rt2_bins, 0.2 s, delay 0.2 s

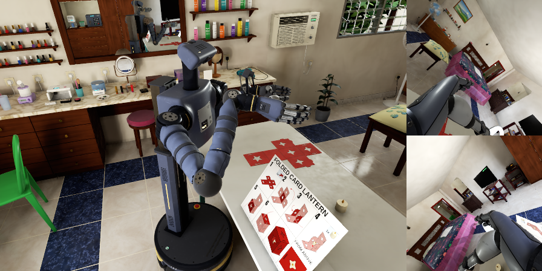R 529 -88 542, 67 73 -14, 74 -67 1, 96, tips 15 -12 123, 21 106 124, 4 106 125, -13 107 122, -28 104 102. L 370 479 356, 87 -49 1, -49 -87 0, 96, tips 15 12 123, 21 -106 124, 4 -106 125, -13 -107 122, -28 -104 102. Base. Camera 637 -957 917, -42 75 -52, 88 47 -3

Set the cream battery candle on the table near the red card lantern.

0 128 129 128 128 128 128 0 128 128 128 128 128 128 128 128 128 128 128 128 128 128 128 128 128 128 128 128 128 0 128 128 128 128 128 128 128 128 128 128 128 128 128 128 128 128 128 126
